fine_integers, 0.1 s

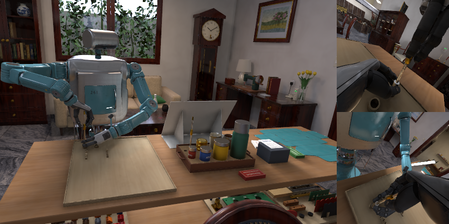R 440 -153 966, 0 -1 -100, -21 98 0, 19, tips 15 30 124, 24 64 125, 6 64 125. L 443 -148 865, -52 -74 -42, -82 57 0, 9, tips 15 -34 124, 23 -58 125, 6 -60 125. Base. Camera 1660 -302 1391, -85 45 -28, 45 89 6
44023,-15315,96554,3246,-31239,80,1876,1515,3008,12431,2400,6377,12494,618,6393,12492,44344,-14812,86503,9524,-18249,6073,942,1467,-3432,12397,2315,-5765,12546,609,-5984,12499,0,0,0

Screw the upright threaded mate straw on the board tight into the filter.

44076,-15181,96454,10711,-29538,81,1868,1532,2935,12433,2399,6357,12489,618,6386,12487,44337,-14807,86460,9514,-18208,6071,0,1450,-4914,11900,2189,-5061,12308,583,-5349,12269,2,-3,-1
